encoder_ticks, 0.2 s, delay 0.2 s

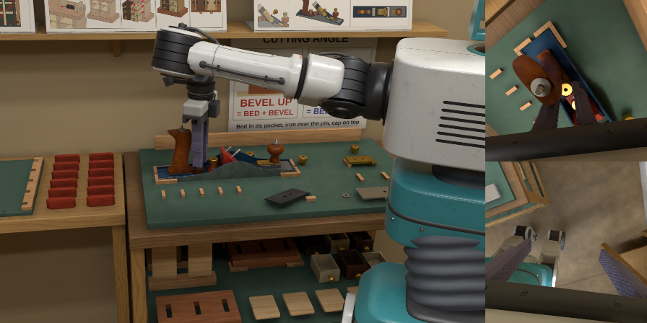R joints 122 55 -80 129 -51 105 -98, 270 -200 302, 0 0 -100, 0 -100 0, 128. L joints 53 105 -71 98 97 -73 84, 289 599 60, 0 0 -100, 100 1 0, 23. Torso joints 360. Base. Camera -977 162 682, 88 23 -42, 27 -96 4
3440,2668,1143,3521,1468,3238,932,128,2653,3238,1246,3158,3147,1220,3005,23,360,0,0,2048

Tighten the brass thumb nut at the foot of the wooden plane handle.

3438,2669,1142,3523,1466,3236,932,128,2664,3227,1240,3145,3144,1211,3567,38,362,0,0,2048
